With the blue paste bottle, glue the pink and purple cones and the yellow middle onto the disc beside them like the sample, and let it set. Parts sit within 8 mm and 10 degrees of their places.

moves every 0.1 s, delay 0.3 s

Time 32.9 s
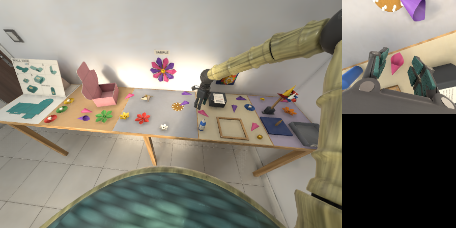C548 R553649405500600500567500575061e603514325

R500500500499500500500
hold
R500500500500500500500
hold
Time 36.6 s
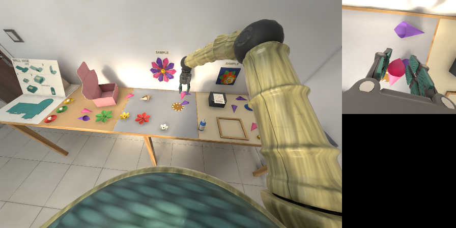C548 R525647442500600499594500467045e562528342

hold
hold
R500504500
R501508501
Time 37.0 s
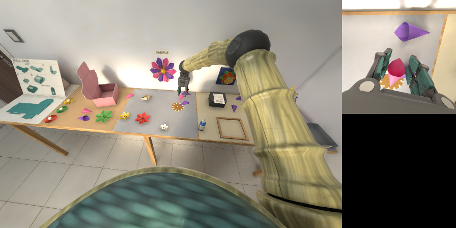C548 R523652443500600500592500461045e558534345

R501512501500499500500e504510503
R501514501
R501513501
R500512500
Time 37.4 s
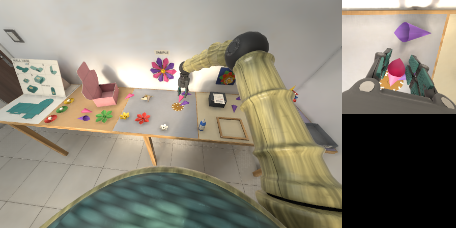C548 R523655443500600500592500462045e558535345

R499509500
R500506500
R500503500
R500502500
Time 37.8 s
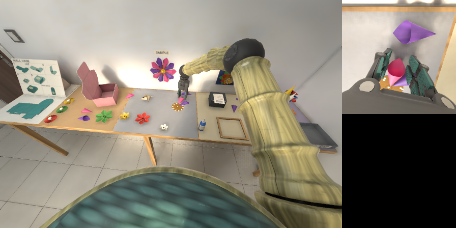C548 R524661443500600500593500462045e559540346

hold
R500500500500500500505
hold
hold
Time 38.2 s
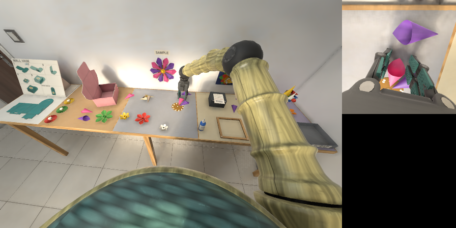C548 R524662444500600500593500462045e558541347

hold
hold
hold
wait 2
R500494499
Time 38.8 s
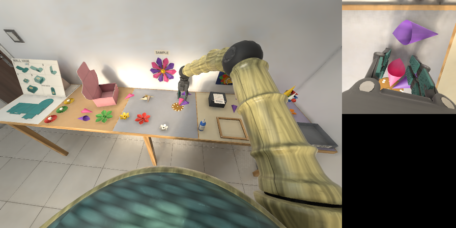C548 R524662444500600500593500462051e558541347

R501487499
R506475498
R513466496500500500503
R527462492500499500500
R540463488500499500505e533467485
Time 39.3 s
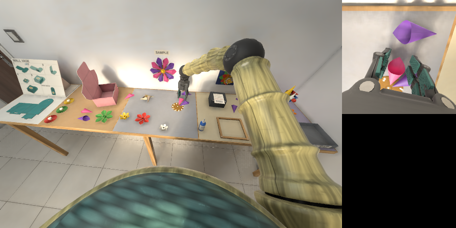C548 R524660443500600500593500462051e559539346

R550468486
R554473485499499501503
R555477485
R556480485
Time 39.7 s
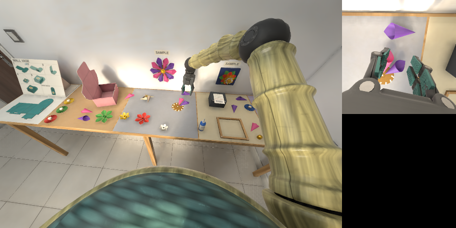C548 R535644440500600501593500463058e568526341

R557484485500499499500e538484481
R559487485
R559490484499499500500
R559492485499499500500
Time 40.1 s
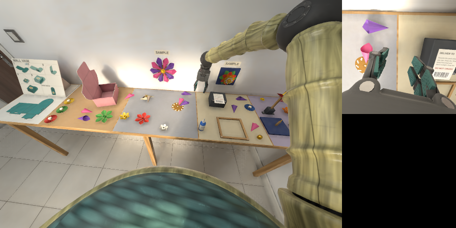C548 R559634434499600500593501464061e584515333

R559496485e536498482
R560498486500499499500e536501482
R560502486e534504484
R559505487500499500500
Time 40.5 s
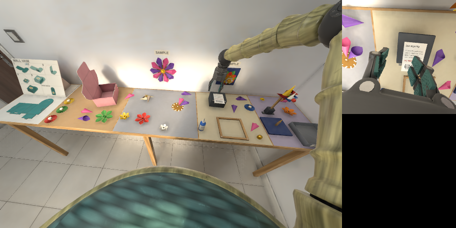C548 R584629428499600500594501465061e600510324

R558510489
R555515493499499500500
R544523499499499499500
R530530505500499499500e513527507
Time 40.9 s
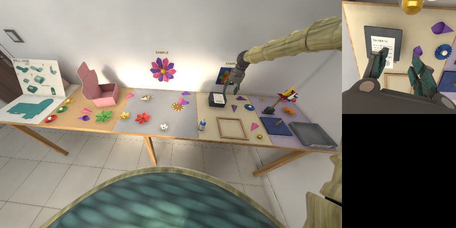C548 R611630422500600501594501467061e616511317

R514533508e507527510
R504531508
R499523505
R498513502
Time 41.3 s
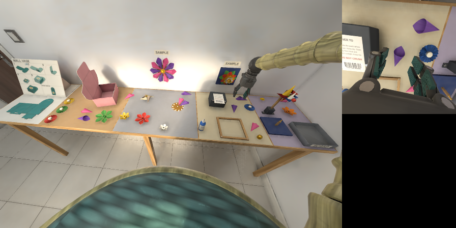C548 R630639421499600500595500468061e625521317

R498505501
R499501500
hold
hold
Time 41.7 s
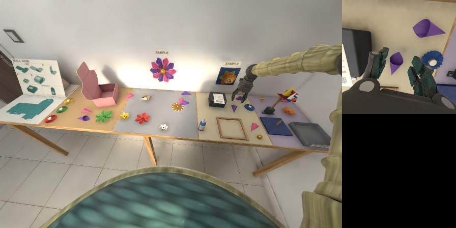C548 R631650423500600500595500468061e625529320

hold
hold
hold
R499499500
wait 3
R500505500
R500511500
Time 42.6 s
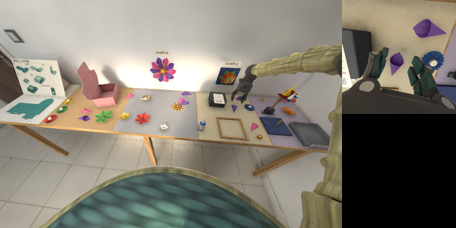C548 R631650423500600500595500468061e624529321

R499518501500501500500
R500520501
R500519501
R500516500
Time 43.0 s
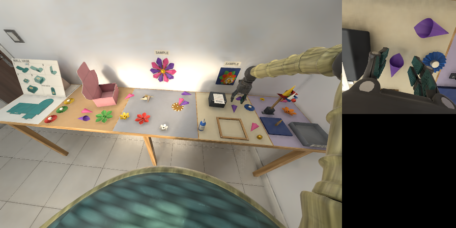C548 R631654424500600500595500468061e624530321

R499511499
R499505500
R499502500
hold
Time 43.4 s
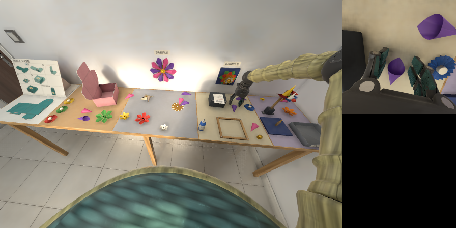C548 R631662424500600500595500468061e624535324

R500500500500500500483
hold
hold
hold
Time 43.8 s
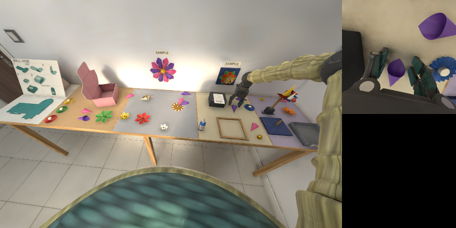C548 R631663424500600500595500468061e624536324

hold
R500499499500500500497
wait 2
R499500500
hold
